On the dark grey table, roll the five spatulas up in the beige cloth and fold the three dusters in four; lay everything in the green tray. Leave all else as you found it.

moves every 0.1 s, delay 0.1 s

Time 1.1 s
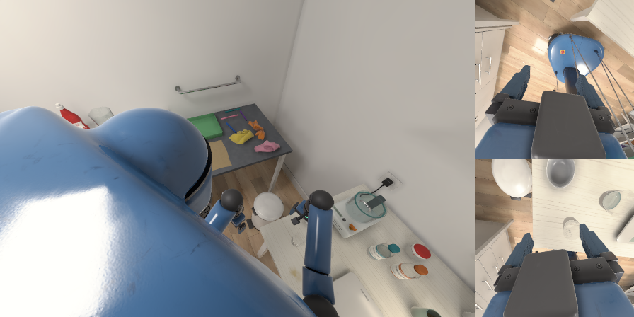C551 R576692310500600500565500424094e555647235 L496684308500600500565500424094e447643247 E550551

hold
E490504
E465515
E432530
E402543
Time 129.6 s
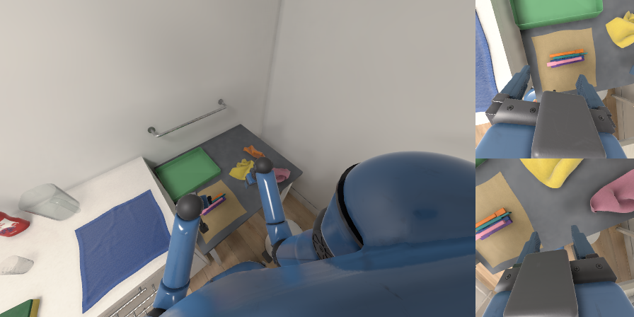C550 R521684362490597522592501539064e543655276 L457664326486588545595500531094e450654234 E475550

E524504
E547507
E560508
E550507
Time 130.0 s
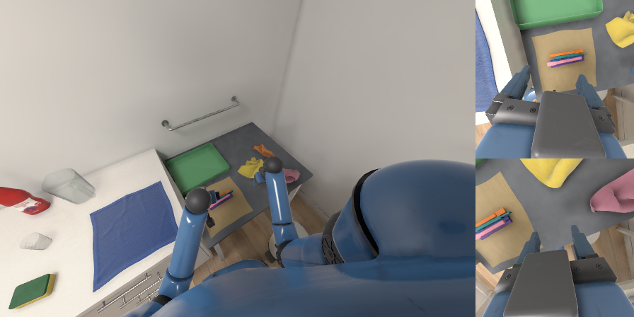C551 R536684359493597523596501528064e548654271 L469664331491588546598500519094e450654240 E482551

hold
hold
hold
hold
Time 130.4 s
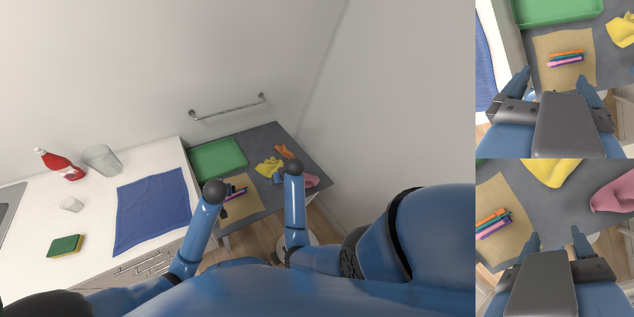C552 R553683353496597524599501514064e552654264 L483664335498588547600500506094e452654247 E490552

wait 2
R499500501500500500476 L499500501500500500460
R493501506499499500500 L496505505498498500460
R485503511498497499500 L492510510496497499460
R476505519497496499500 L488516516494495499500
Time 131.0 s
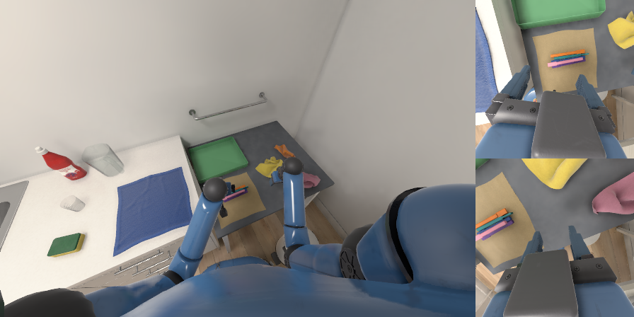C552 R551684355496597523599501515047e552654266 L482665337497589545600500507089e452654249 E490552

R470506524496495499500 L484520520492493499460
R467506526495494499500 L483522522491493499473
R467506526495494499500 L483523522492493499500
R467506526496494499500 L483523522492493499500
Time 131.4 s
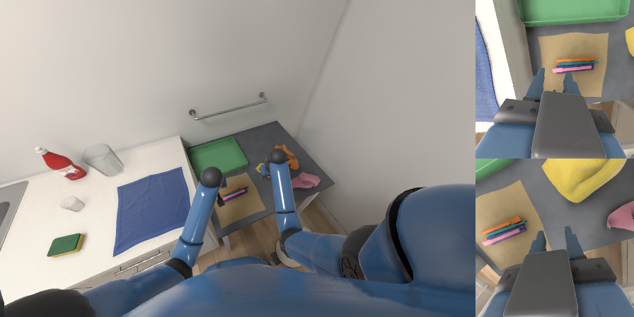C552 R538687365496599516597500523040e550652277 L475674345495594533599499517040e453652256 E490552

R468508525496494499500 L483523522491493498500
R469512524495494499500 L485526522490492497500
R470516523495494498500 L487529522489492497500
R470519522495494498500 L487531522488492496500
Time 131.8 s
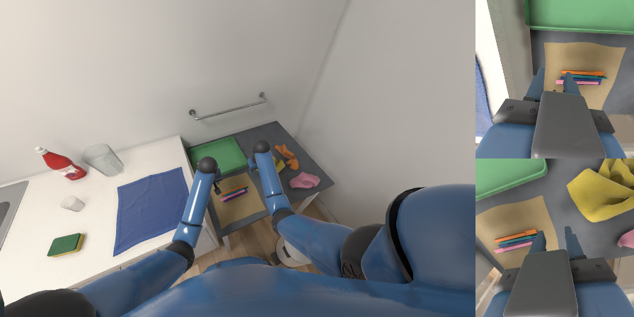C552 R524691376497600508595500532040e544646293 L468686355495598518596500528040e453649267 E490552

R471518521495495498500 L488530522488492496500
R476514517496496499500 L490524517491494497500
R483510512497497500500 L493517511494495498500
R492505505 L496508505497497499500
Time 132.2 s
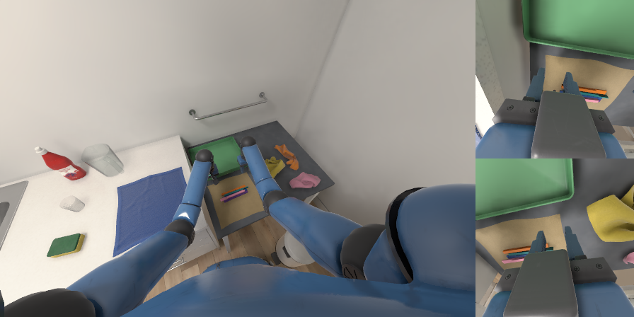C552 R513699384500600501592500539040e537636306 L463698363499600502592500538040e453641282 E490552

R498500501500499500500 L499501501
hold
hold
R500505499500500500492 L501504500500500500492
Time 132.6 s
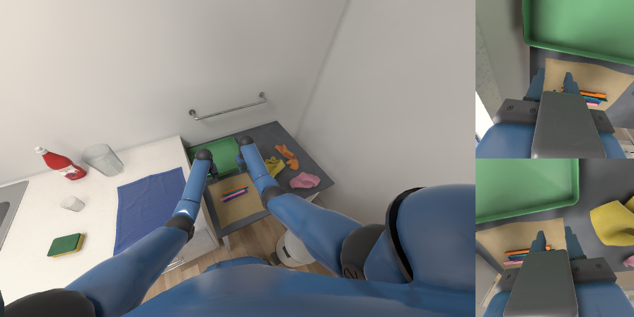C552 R511699386500600500592500540040e535634310 L462699365500600500592500540040e452640286 E490552

R500510500 L501509501
R499514500 L501514502500501499500
R499517500 L501518502
R499519500500501500500 L500519502
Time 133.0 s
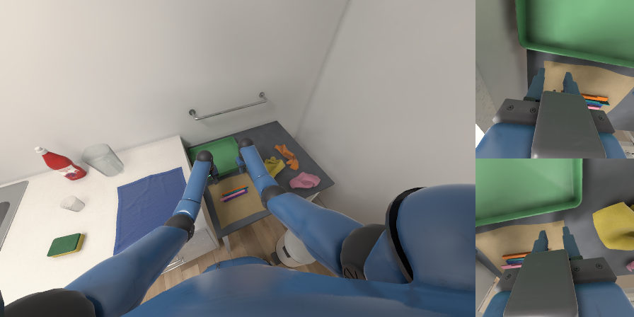C552 R511704386500600500592500540032e535633310 L463704365500600500592500539032e452639286 E490552

R499518500 L500518501
R500515500 L500515500
R500510500 L500511500
R500505499 L500505500
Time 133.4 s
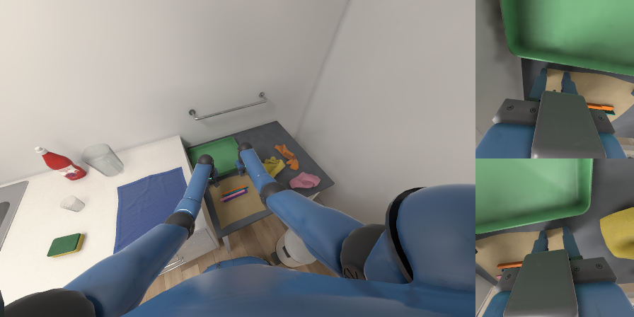C552 R511712386500600500592500539032e534631312 L463712366500600500592500539032e453638288 E490552

hold
hold
hold
hold
R500501500 L500501500
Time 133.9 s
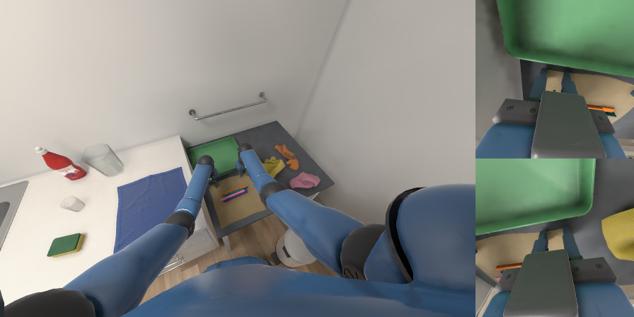C552 R511713386500600500592500539032e534631313 L463713366500600500592500539032e453638288 E490552

R500502500 L500502500
R500502500 L501502500
R500503500 L501502500
L500502500
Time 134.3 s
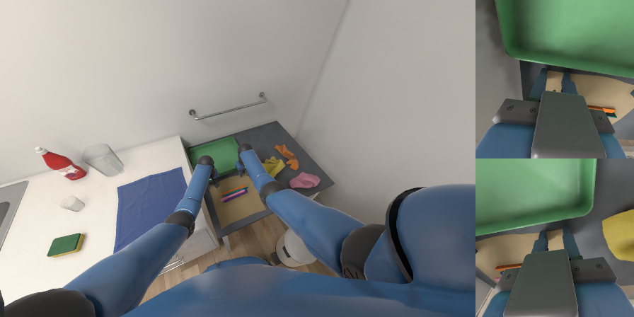C552 R511713386500600500592500539032e534631313 L463713366500600500592500539032e453638288 E490552

hold
R500502500
hold
hold
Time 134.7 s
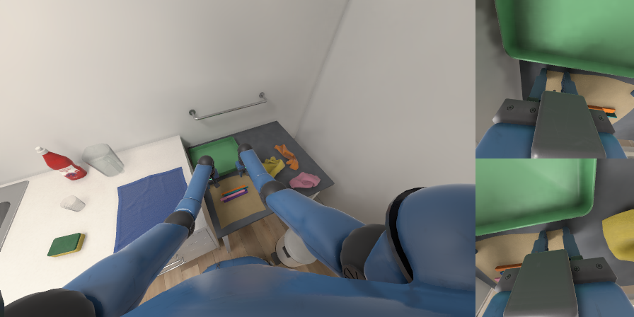C552 R511713386500600500592500539032e533631314 L463713366500600500592500539032e453638289 E490552

R500502500500500500495 L500503500500500500495
hold
R500503500 L500502500
R500503500500500500495 L500502500500500500495
R501503500 L500503500
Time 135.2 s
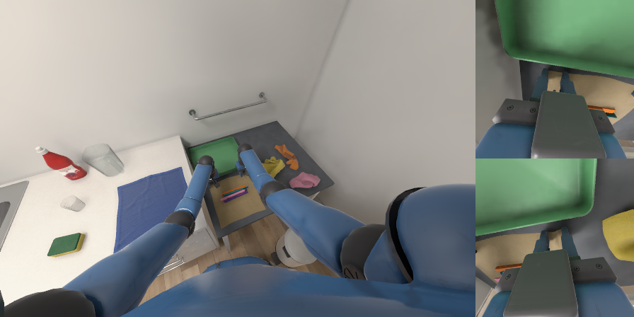C552 R511713386500600500592500539027e533631314 L463713366500600500592500539027e453638289 E490552

R501503500500500500495 L500503500500500500495
hold
R501503500500500500495 L500503500499500500495
hold
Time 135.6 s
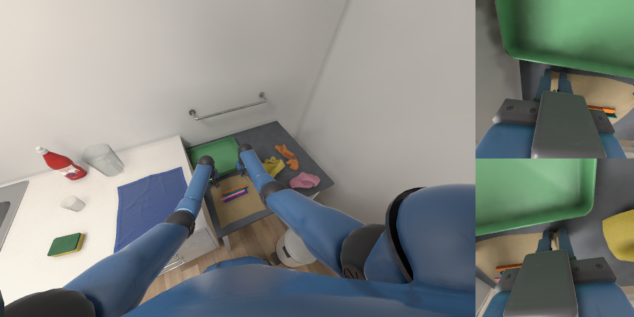C552 R511713386500600500592500539019e534631314 L463713366500600501592500539018e453638289 E490552

R501503500500500500496 L500502500500500500496
hold
R501503500500500500497 L500503499500500500497
hold
